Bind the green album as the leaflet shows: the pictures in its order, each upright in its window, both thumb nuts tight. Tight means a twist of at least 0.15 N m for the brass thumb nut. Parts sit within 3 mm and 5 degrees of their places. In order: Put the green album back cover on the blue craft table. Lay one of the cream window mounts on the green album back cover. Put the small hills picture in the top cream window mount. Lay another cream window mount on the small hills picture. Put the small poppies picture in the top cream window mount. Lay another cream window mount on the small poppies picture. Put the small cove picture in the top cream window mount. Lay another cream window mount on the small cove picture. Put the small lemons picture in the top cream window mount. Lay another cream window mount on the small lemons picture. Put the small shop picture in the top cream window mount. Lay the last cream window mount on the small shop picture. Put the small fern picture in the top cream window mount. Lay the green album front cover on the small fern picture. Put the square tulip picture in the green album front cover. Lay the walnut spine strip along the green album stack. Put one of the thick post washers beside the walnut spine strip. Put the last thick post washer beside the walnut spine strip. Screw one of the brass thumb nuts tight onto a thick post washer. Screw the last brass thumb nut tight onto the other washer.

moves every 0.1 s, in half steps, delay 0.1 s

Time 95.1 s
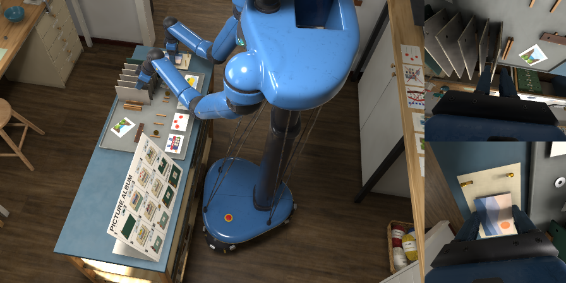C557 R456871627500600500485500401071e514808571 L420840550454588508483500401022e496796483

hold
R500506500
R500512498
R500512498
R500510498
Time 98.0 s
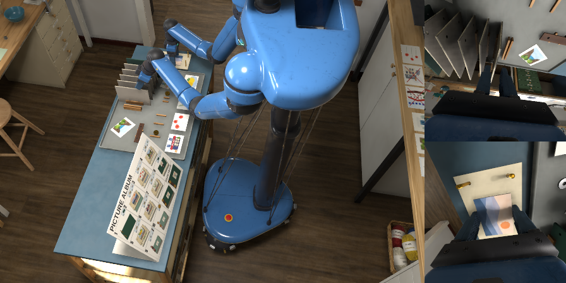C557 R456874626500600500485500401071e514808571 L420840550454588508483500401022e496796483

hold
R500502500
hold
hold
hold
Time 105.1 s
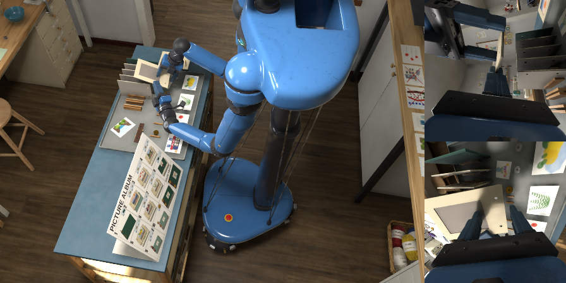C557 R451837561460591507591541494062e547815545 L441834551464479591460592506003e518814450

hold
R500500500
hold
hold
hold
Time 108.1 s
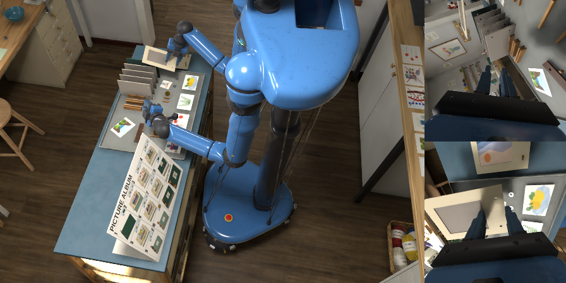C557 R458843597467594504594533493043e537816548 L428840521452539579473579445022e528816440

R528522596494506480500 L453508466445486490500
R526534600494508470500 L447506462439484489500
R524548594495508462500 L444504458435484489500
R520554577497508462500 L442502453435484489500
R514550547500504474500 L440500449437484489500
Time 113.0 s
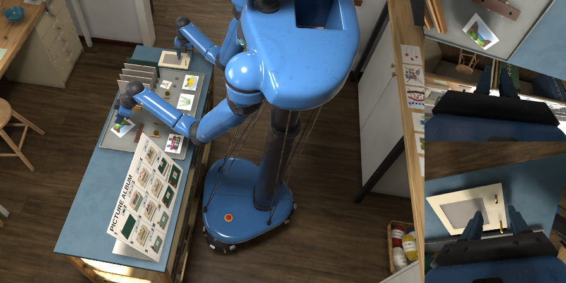C557 R471867624500600500599500485056e524813564 L402840500453588500500500400022e496806460

R498464456500528500500
R498480426500548500500
R497492410498560500500
R496498408498566500500
R497502412498566500500
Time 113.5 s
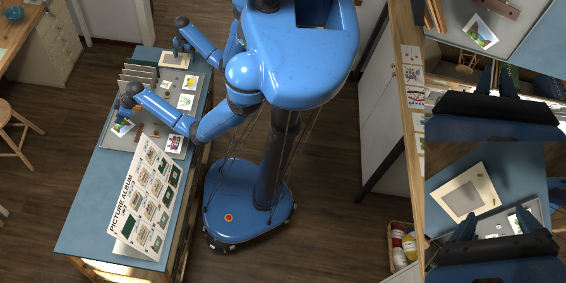C557 R471858610500600500588501453086e529815556 L402840500453588500500500400022e496806460

R497502418498566500500
R498502422498568500500
R498502428498566500500
R498502430498566500500
R496502432500566500500
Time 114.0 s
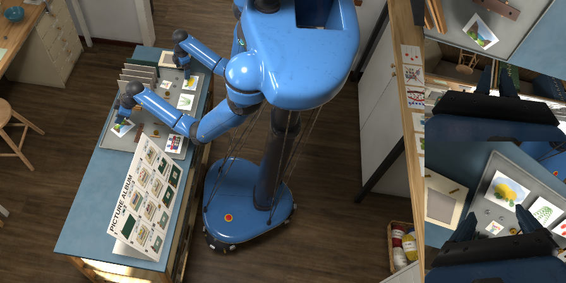C557 R470859588500600500543500410086e538816547 L402840500453588500500500400022e496806460

R497502434500566500500
R497502436498568500500
R499502436498568500500
R499500434498566502500
R497500434498566502500
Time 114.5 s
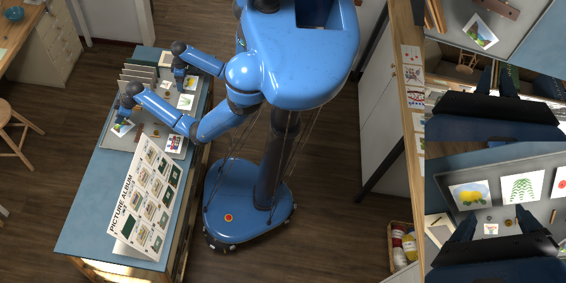C557 R469859568500600501474501403086e545816544 L402840500453588500500500400022e496806460

R497502434498566500500
R497502434498566500500
R498502432498568500500
R498502428498568500500
R498500424500566500500
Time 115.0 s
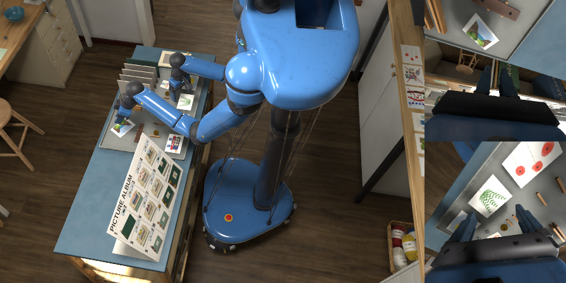C557 R469860551500600501426500433086e547815545 L402840500453588500500500400022e496806460

R495500418500566500500
R495502412498568500500
R496506408498568500500
R496512408498564500500
R496522428498548500500
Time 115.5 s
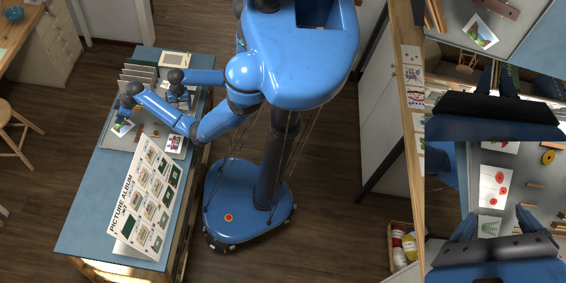C557 R468861525500600501400500497086e543816547 L402840500453588500500500400022e496806460

R496528454498530500500
R500520478498516500500
hold
R500500500
hold
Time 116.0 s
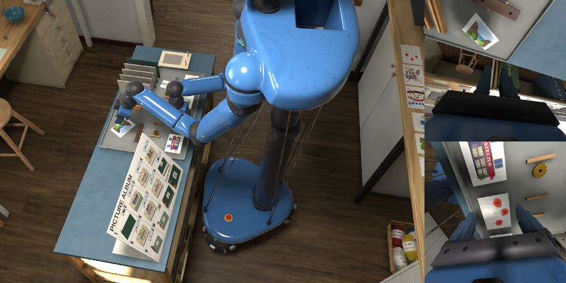C557 R468865517500600500401500517086e541816546 L402840500453588500500500400022e496806460

hold
hold
hold
R500512500
R500524498
R500526498
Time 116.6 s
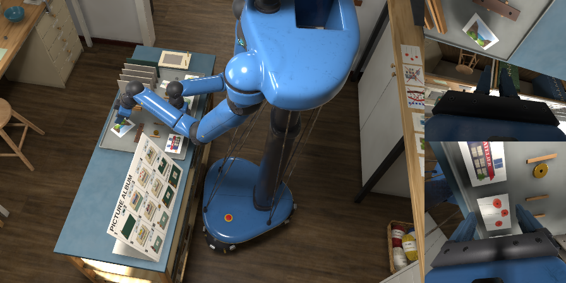C557 R467867517500600500401500517086e541816547 L402840500453588500500500400022e496806460

R500520500
R502518500
R502516500
R500510500
hold
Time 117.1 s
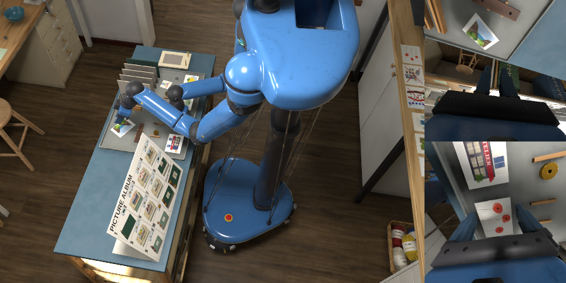C557 R467873516500600500401500517086e541816547 L402840500453588500500500400022e496806460

R500500500
R500500500500500500483
hold
hold
hold
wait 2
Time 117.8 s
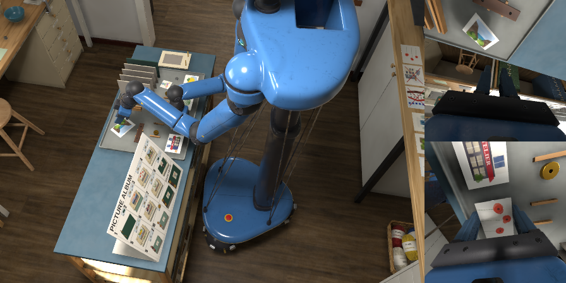C557 R467873516500600500401500517071e541816547 L402840500453588500500500400022e496806460

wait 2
R501476510500498500500
R500454526502494500500
R499458558506486500500
R496472593508476497500
R493484613508468497500
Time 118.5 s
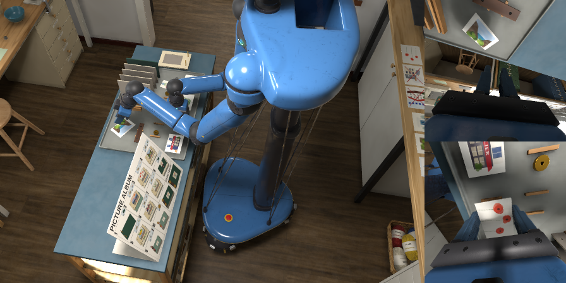C557 R467866523500600502401500511071e543816547 L402840500453588500500500400022e496806460

R492488623506462500500 L502500506
R490486625504456500500 L510498527500502500500
R488482623502452502500 L518494553500504500500
R488478623502450504500 L531492582500506500500
R490478625502450502500 L539492605500508500500
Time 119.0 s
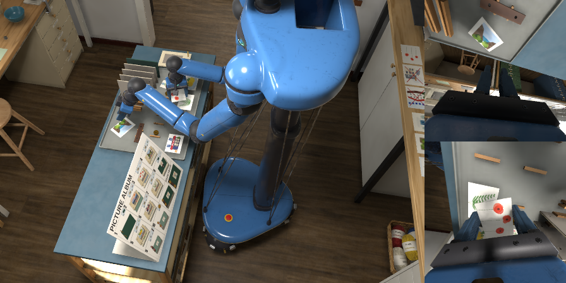C557 R465861556499600505403500474071e544816546 L404839506453588501498501400022e497805462

R494478627504450502500 L542492615500508500500
R496480627508450499500 L544492617500510500500
R494488625508448499500 L544490617500512500500
R490496623504444498500 L541490613500512500500
R486508624502440494500 L539492607500510500500
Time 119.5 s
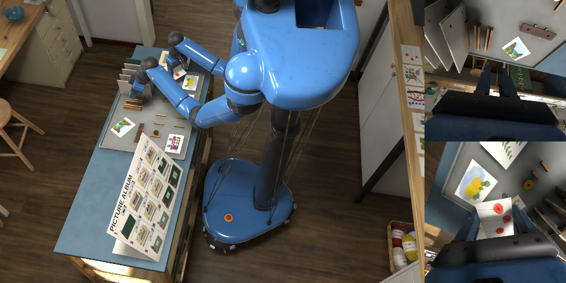C557 R463856593495600506430501428071e531815551 L417837540453588505488500401022e497798480

R482520622498438494500 L532498598500508500500
R479534614495438492500 L516512571
R482544602495442492500 L501524540502502500500
R488548571498460496500 L497518514
R493544537500478498500 L498504502
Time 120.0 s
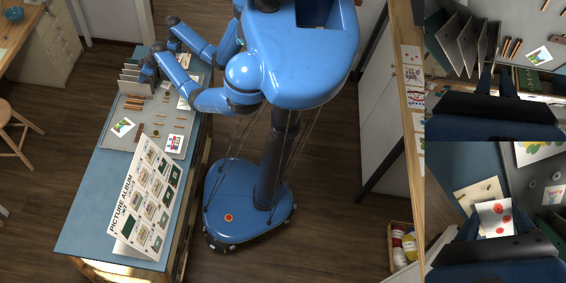C557 R459865623499600500478500402071e516810569 L422840559453588507484500401022e496791490

R497526512
hold
hold
hold
R498500500500498500500
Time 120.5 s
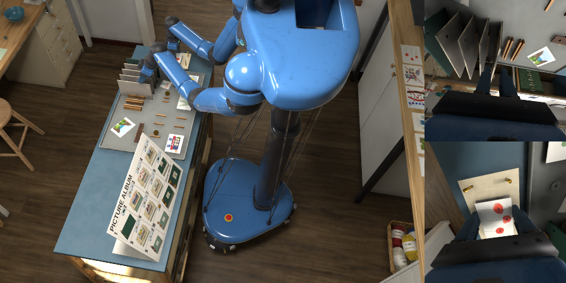C557 R458869626500600500484500401071e515809570 L422840559453588508484500401022e495791490

hold
R500500500
hold
hold
hold
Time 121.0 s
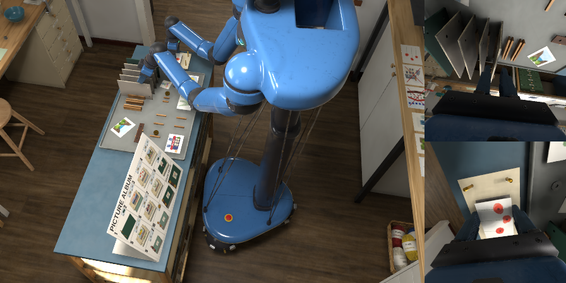C557 R458870626500600500485500401071e515809570 L422840559453588508484500401022e495791490

R502506500
R502514500500502500500
R502514500
R502508500
R500504500
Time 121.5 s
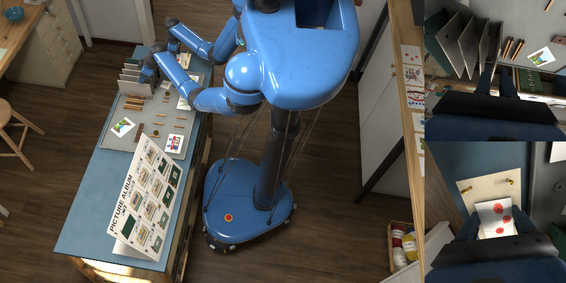C557 R458872626500600500484500401071e515809570 L422840559453588508484500401022e495791490

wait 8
R502500500500500500510
hold
hold
hold
hold
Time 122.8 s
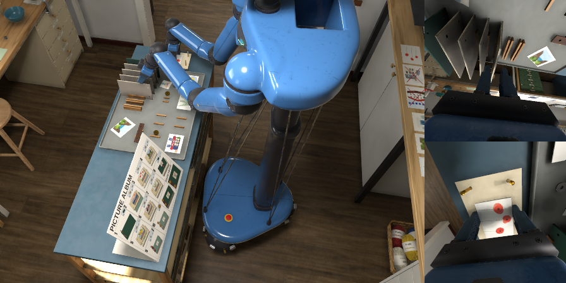C557 R458873626500600500484500401072e515809570 L422840559453588508484500401022e495791490

hold
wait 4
L494510500
L486530501
L480542504
L478542504500502498500
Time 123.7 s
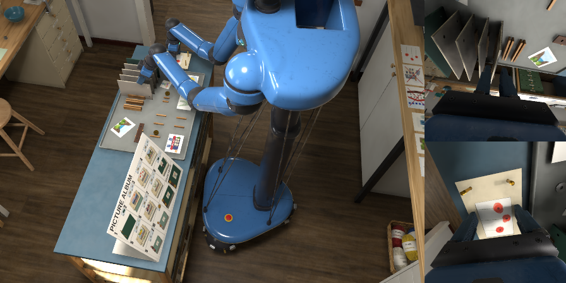C557 R459873626500600500484500401081e515809570 L420843559453588508484500401022e494790490

L482530503
L492514501500500500500
hold
hold
L502498500500500500478
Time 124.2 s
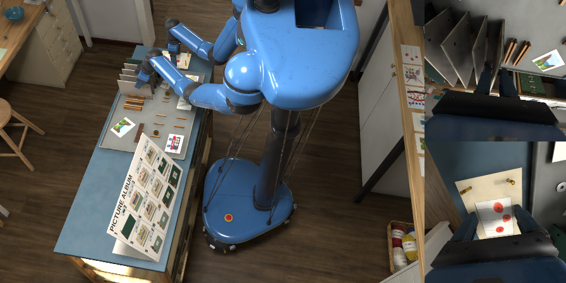C557 R458873626500600500484500401081e515809570 L416850560454588508483500401022e491786492

hold
hold
hold
hold
hold
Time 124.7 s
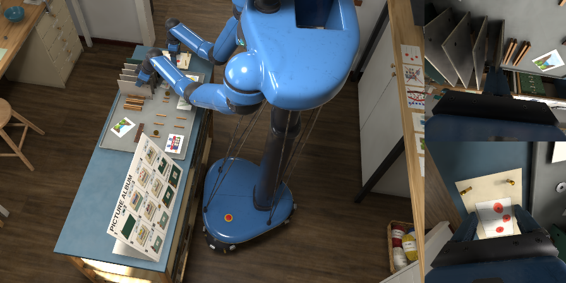C557 R458873626500600500484500401081e515809570 L417849560454588508483500401003e491786492

hold
hold
L500474500
R500496498500498500481 L500446498
R501476492502494500500 L499436492504502500500
R503458484504488502500 L499442484510502499500
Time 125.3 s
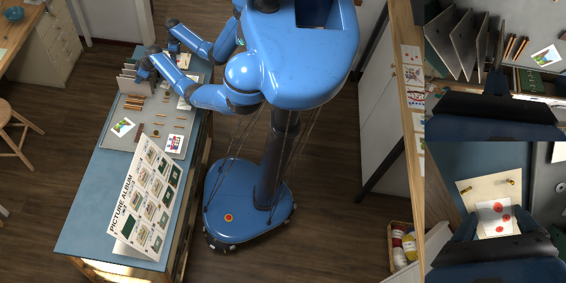C557 R458872626500600500485500401081e515809570 L417842560454588508483500401003e492787492

R503458464508474505500 L495456466526504500500
R504466446513460507500 L496470450542508499500
R504468431515452507500 L495480440554512498500
R504462425514444505500 L495482438560516497500
R502454424514440505500 L496482446562518499500
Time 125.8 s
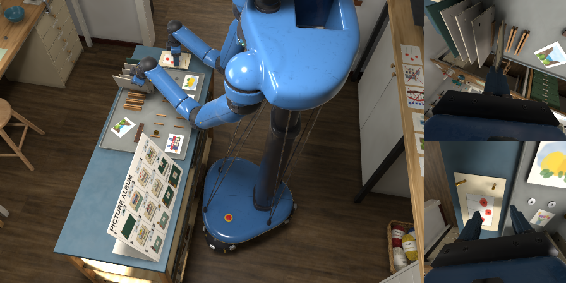C557 R459860611492599510524512404062e526814556 L415832547459578547474540412003e498804468

R502446426514440505500 L499482460564518499500
R502442426515442507500 L504482478562520501500
R502438424515440507500 L509480491563520505500
R503436417513440507500 L522484494563516505500
R503438411513440509500 L538490493560510503500
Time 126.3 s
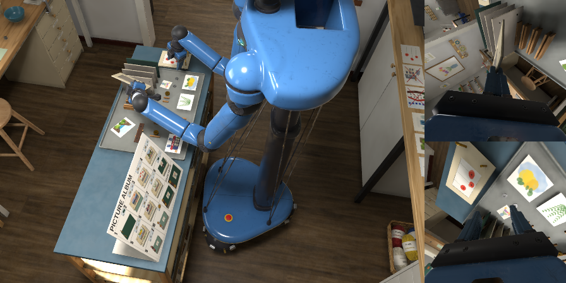C557 R460844589478596517571527435062e539816546 L418827541471536589461580455003e506811452

R499442410511442511500 L550500502556502503500
R493446414509444509500 L562512517550496502500
R487452421507448507500 L565520529544494500500
R480464425507452507500 L559522535540494499500
R475478436506458505500 L553524536534494499500
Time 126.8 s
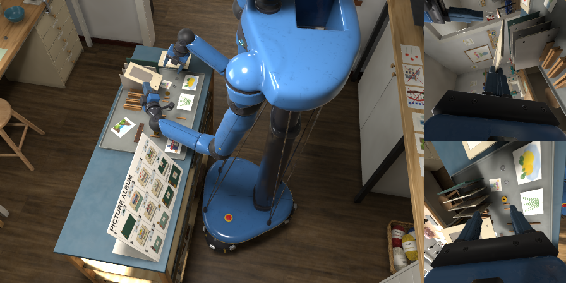C557 R458830568464593511589538476062e546815544 L432829544468496595460591490003e516814448

R474500458502472504500 L545522532528494500500
R478516478500484502500 L534516523522496500500
L517506511512498499500
hold
hold
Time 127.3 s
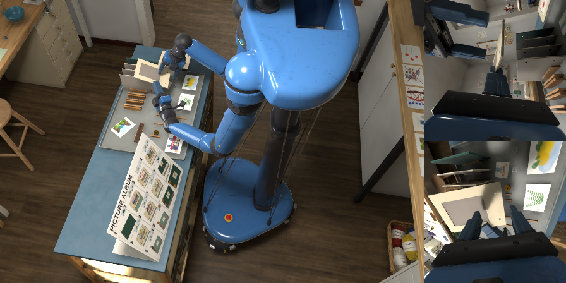C557 R454831560460592507591540494062e546816545 L441834551464478591461592507003e517814450

R500500498 L500500500
hold
R500500500
hold
hold
R494514504
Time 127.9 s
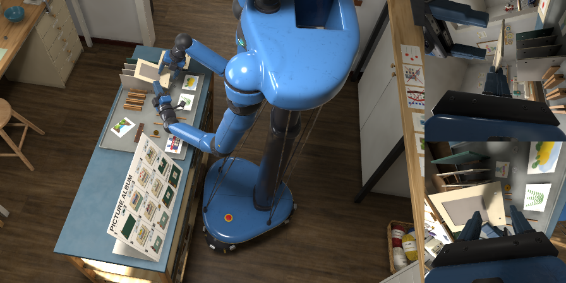C557 R454831560460592507591540494062e546816545 L441834551465478591461592507003e517814451

R489530507500500502500
R486532505
R490524503
R494512500
hold
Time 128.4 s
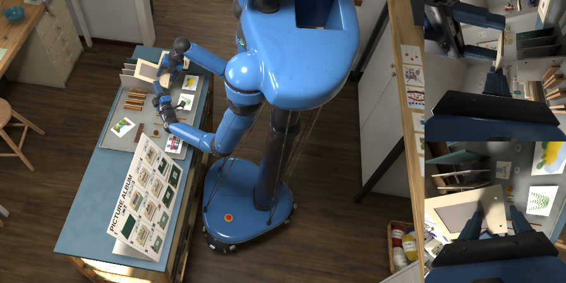C557 R451837561460591507591541494062e547815545 L440834551465478591461592507003e517814451

hold
R500500500500500500476
hold
R500500500
hold
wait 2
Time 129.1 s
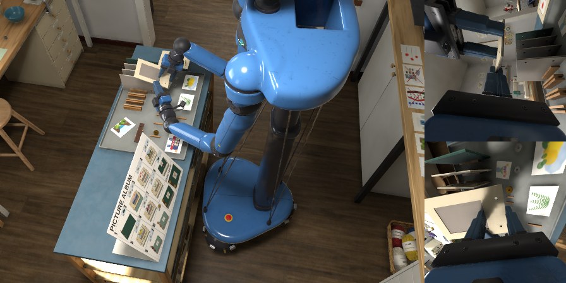C557 R451837561459591506591541494043e547815545 L441834551465478591460592506003e517814450

hold
hold
L500498500500500502519
hold
L502498500502500500500
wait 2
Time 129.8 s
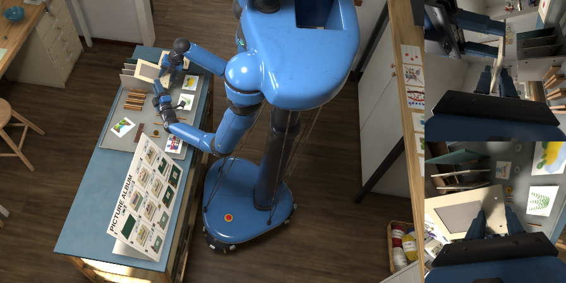C557 R451838561460591507591541494043e547815545 L441834551465478591460591507022e517814451

hold
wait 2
L510506473
L520512446
L530518427
R502498502 L532516423498500500500
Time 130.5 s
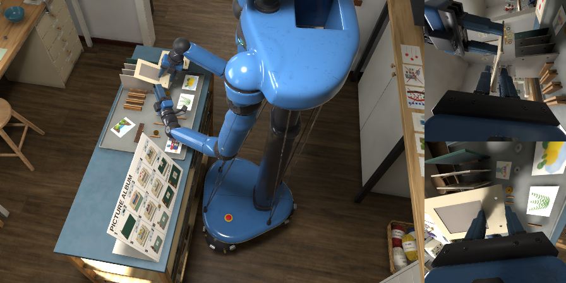C557 R451838562460591506591541494043e547815545 L444836541464478591460592507022e524815444

R506502524500502498500 L528512448490498501500
R508506548 L520508478482498499500
R512510569498502496500 L516506501470496496500
R515512583498504494500 L513506509462494497500
R522516593497504490500 L513504509462494497500
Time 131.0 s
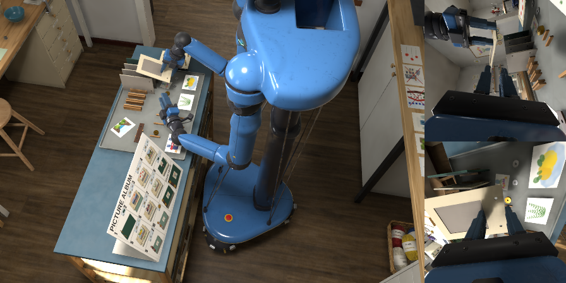C557 R453839573462592506592538492043e545816544 L450839534462495593462592489022e533816437

R528520598495504486500 L513502507466494497500
R531518604495504488500 L508500503476494500500
R531512608497502492500
R527516608499502488500
R525526606498504478500
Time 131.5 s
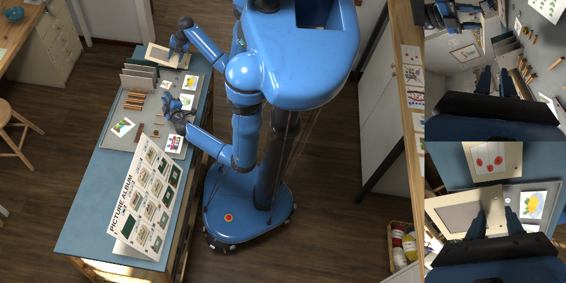C557 R461844601471596502595529488043e535816549 L452839535458515590463587468022e538815434

R522540599497504468500
R521552591497502462500 L500500500
R515554565499502468500
R509548535501502482500
R505532514501500492500
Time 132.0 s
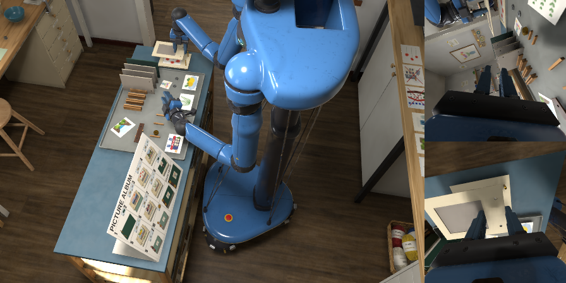C557 R466858625499600499599501485043e521811567 L452839536458516590463587468022e538815434

R502512502
hold
hold
hold
hold
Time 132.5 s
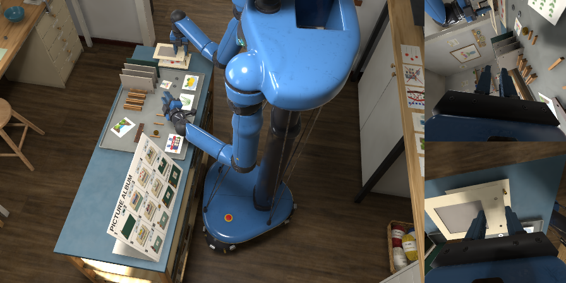C557 R466859625500600500599500485043e520811567 L452839535458515590463587468022e538815434

hold
hold
hold
R512502499
R524504498
R526506498
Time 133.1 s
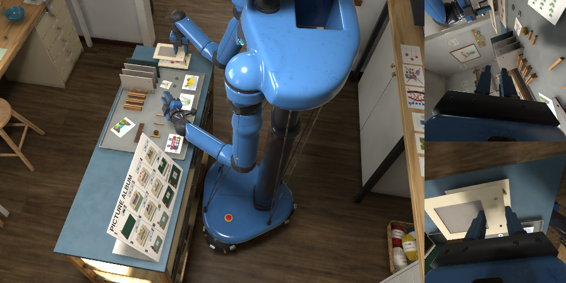C557 R467860625500600500599500485043e521811566 L452839535458515590463587468022e538815434

R522508498
R514510499
R504510500
R500512500
R498512500
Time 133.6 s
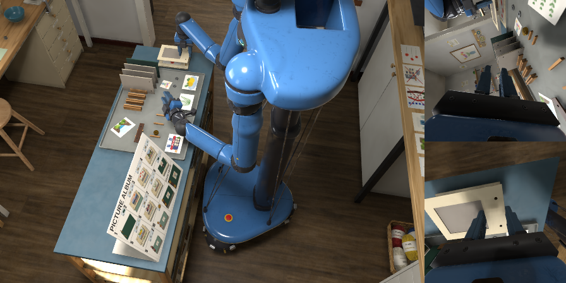C557 R472863624500600500599500485043e524812564 L452839535458515590463587468022e538815434

hold
R500500500
hold
hold
hold
R500502500
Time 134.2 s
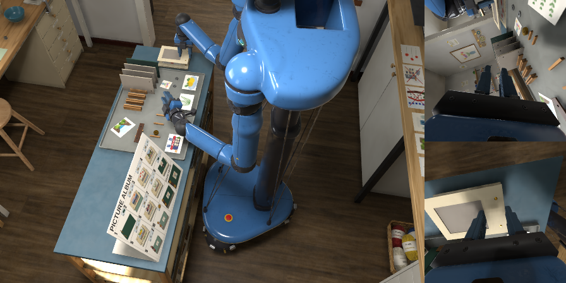C557 R472864624500600500599500485043e524812564 L452839535458515590463587468022e538815434

R502506498
R502516498
R500528500
R500534500
R500530500500500500513
